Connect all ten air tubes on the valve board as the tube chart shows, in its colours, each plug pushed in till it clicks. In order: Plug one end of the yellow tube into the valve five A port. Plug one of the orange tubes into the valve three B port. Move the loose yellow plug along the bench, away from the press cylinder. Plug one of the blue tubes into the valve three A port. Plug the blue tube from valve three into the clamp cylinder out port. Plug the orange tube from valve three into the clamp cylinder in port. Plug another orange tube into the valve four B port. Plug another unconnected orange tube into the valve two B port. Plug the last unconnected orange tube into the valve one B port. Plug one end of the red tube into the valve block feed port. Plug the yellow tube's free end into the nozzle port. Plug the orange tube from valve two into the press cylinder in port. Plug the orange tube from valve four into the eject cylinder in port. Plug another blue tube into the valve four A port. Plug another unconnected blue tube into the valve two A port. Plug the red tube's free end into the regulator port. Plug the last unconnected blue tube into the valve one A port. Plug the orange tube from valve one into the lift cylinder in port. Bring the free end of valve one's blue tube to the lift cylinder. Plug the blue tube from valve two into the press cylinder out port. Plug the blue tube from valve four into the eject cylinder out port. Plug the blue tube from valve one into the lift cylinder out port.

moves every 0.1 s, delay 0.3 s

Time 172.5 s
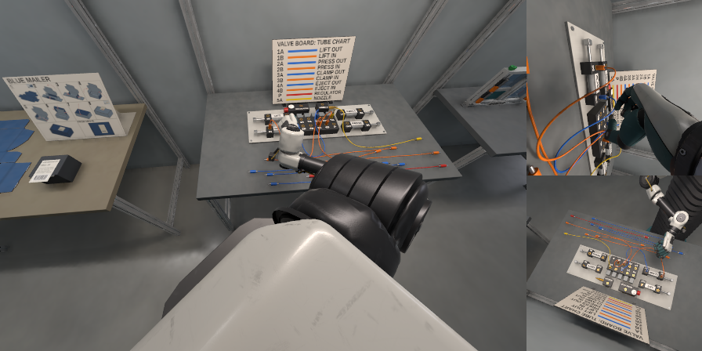C560 R531642381553574541449490585009t518530606i518565608m506544574r490540567l479539559e581602292 E455560

R486510491494506519500
R486510492493507519500
R486511492493508519500
R487511492493508519500
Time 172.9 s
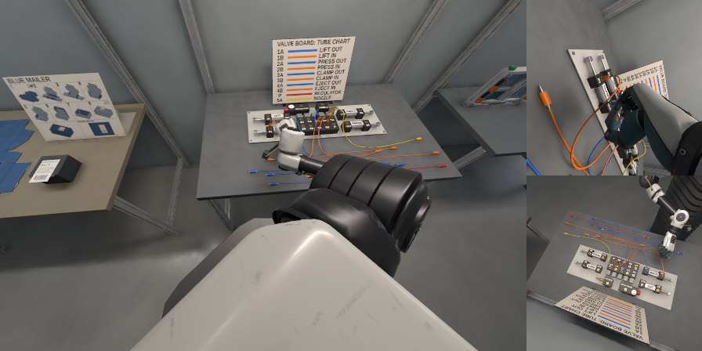C560 R524646377534589531459484590009t518530606i518565608m506544574r490540567l479539559e583600293 E455560

R488512491494507519500
R488512492493508519500
R488513492493508518500
R488513492493509518500
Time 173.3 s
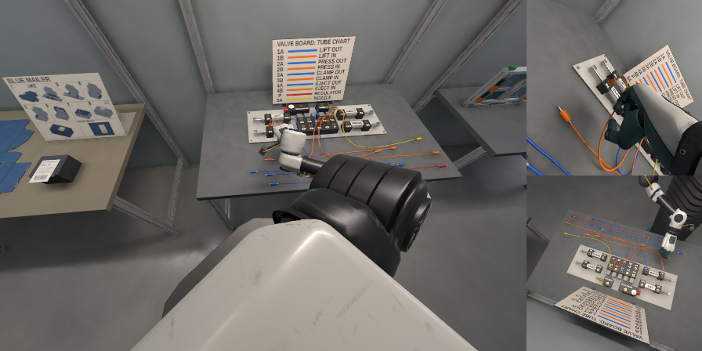C560 R519651374512597520473484595009t518530606i518565608m506544574r490540567l479539559e584600292 E455560

R488515492492509518500
R489515493492509517500
R490516494492509515500
R491516495493509513500
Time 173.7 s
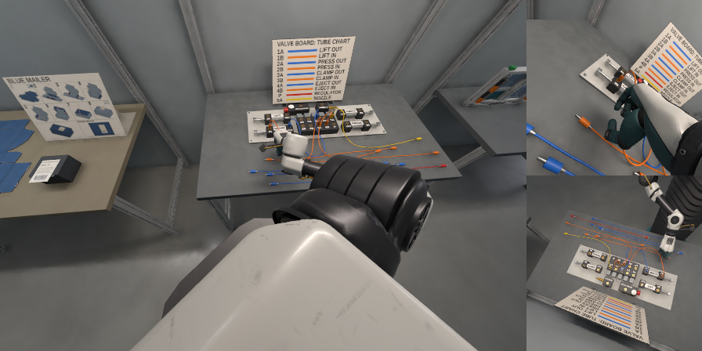C560 R513657370489599511488488598009t518530606i518565608m506544574r490540567l479539559e583601289 E455560

R493515496494507511500
R495512496495505508500
R497507498
hold
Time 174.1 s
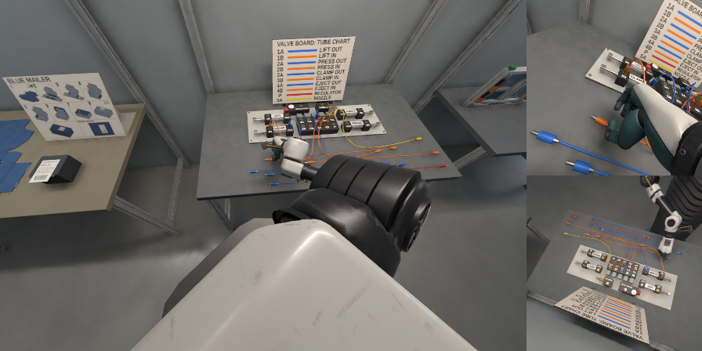C560 R509663368471596504501496600009t518530606i518565608m506544574r490540567l479539559e581606285 E455560

R498499500
hold
hold
hold
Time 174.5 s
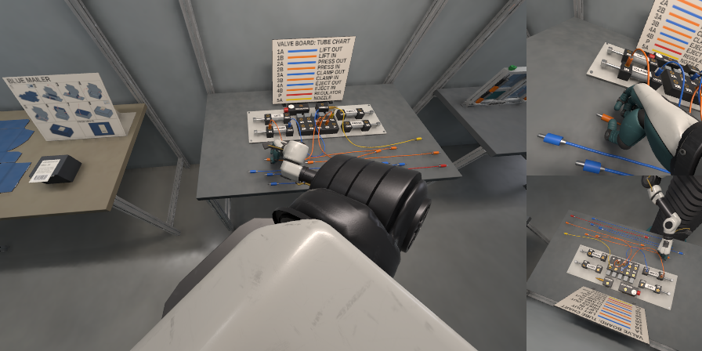C560 R508666367466594501504500600009t518530606i518565608m506544574r490540567l479539559e580607285 E455560

hold
R499499500
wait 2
R498505500500501500500
R497510499500502500500
R497514498
R498514498
R499512499
R499508500
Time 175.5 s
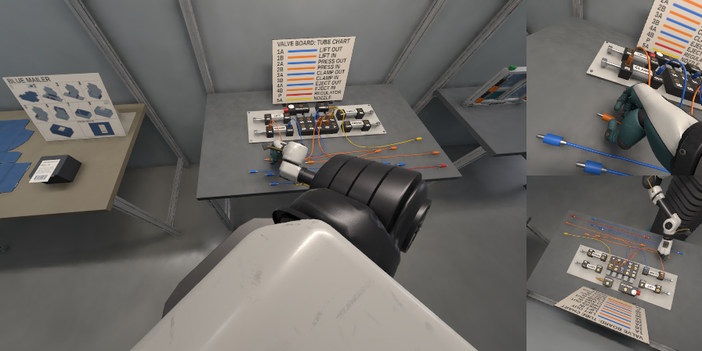C560 R508668367466594502506500600009t518530606i518565608m506544574r490540567l479539559e576610282 E455560

R499504500
hold
hold
Rt500504500i501495500
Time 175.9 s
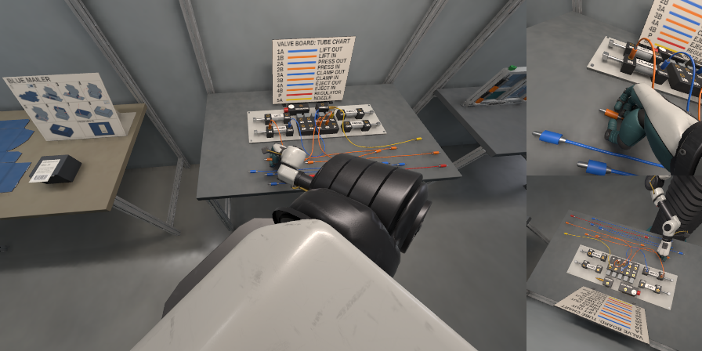C560 R508673367466594502506500600009t518530606i518565608m506544574r490540567l479539559e574612280 E455560

hold
Ri501495500
Rt500502500i500495500
Rt499500500i499500500
Rt500500499i500497499m500500499r500500499
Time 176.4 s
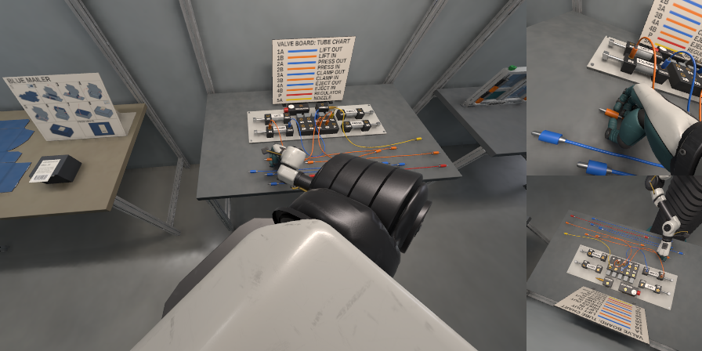C560 R508673367466594502506500600004t518533606i519561608m506544575r490540567l479539559e574613280 E455560

Rt500503498i501495498m500500497r500500497l501500497
Ri501495498
Rm500500497r500500497
Rt500502499i500497499m500500497r500500497l500500498
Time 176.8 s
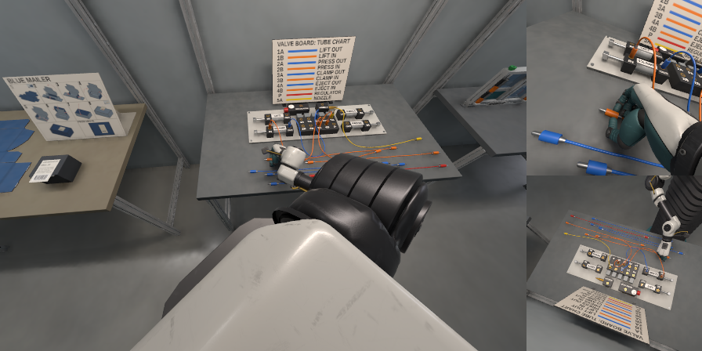C560 R508673367466594502506500600003t518533606i518559608m506544574r490540566l479539559e574613280 E455560

Rt500501500m500500497r500500497l500501498
Rm500500497r500501498
R499497500501500499500t500504498i501495498
R499491500502498498500t501508496i502492496m500500498r500501499
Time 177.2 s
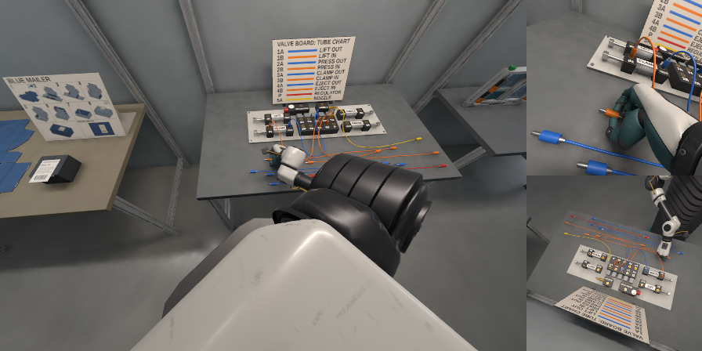C560 R508673367466594502506500600002t518534606i518558608m506544570r490540562l479539555e574613280 E455560

R498484500504495496500t501509496i502490495m500500497r500501498l500501498
R498478500505493493500t500507497i501492496r500500497
R498475500507491490500m500500497r500501497l500501498
R499472500508490487500t501507497m500501498l500501498
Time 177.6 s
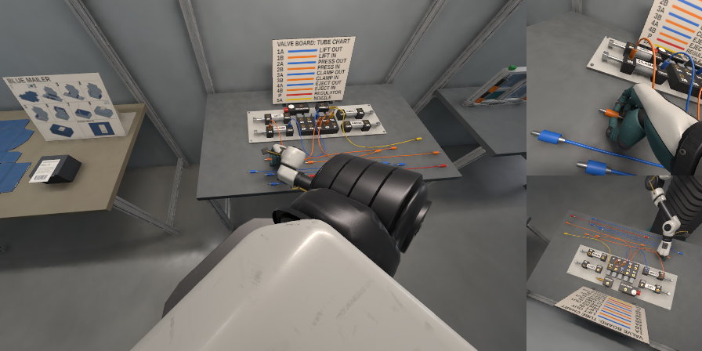C560 R508671367467594503504498600001t518534606i519558608m506544567r490541561l479540554e575611281 E455560

R500472499509489485500m500501498r499501498
R502473498508489484500
R504477497507489483500
R507480496507490482500
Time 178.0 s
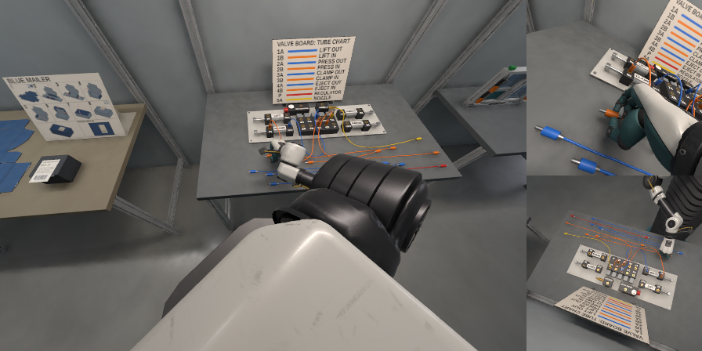C560 R508662367480598509491489599002t517534606i518557608m506545564r490542557l478542552e578608283 E455560

R510483495506492481500
R512486494506493480500
R514489493505493479500
R515492492504494479500
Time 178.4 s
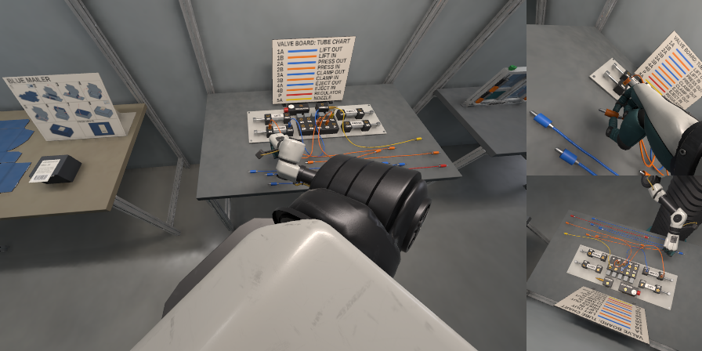C560 R512654366501598518474483595002t518534606i518557608m506545563r490542556l478542551e581606284 E455560

R517493491503495479500
R518495491503496479500
R520496492503496479500
R521496493503496479500
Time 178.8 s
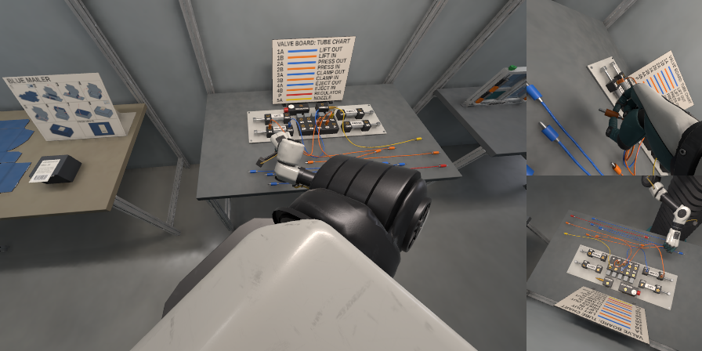C560 R519650364526593525462486592002t518534606i518557608m506545563r490542556l478542551e580608281 E455560

R523495494503497479500
R524495495503498479500
R526494498503499478500
R527494501503500478500
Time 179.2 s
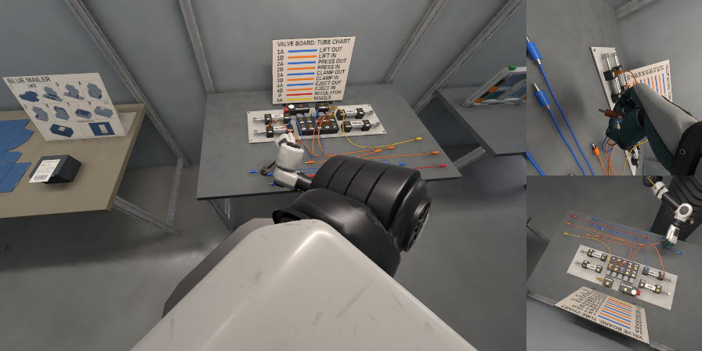C560 R528648361549582530454494589002t518534606i518557608m506545563r490542556l478542551e579609277 E455560

R529493504504500478500
R530492507505501479500
R533491513505502479500
R534490520506504480500
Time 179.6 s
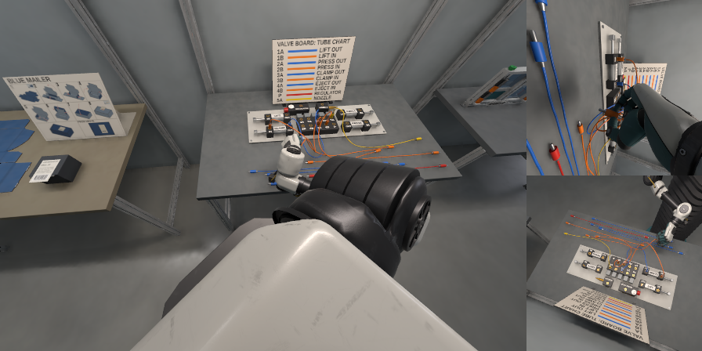C560 R540645361569564534453504588002t518534606i518557608m506545563r490542556l478542551e581608275 E455560

R534491530506506483500
R530492542507508489500
R523493551506509496500t501509496i502491495r500501499
R516494558506509503500t500510495i502490494
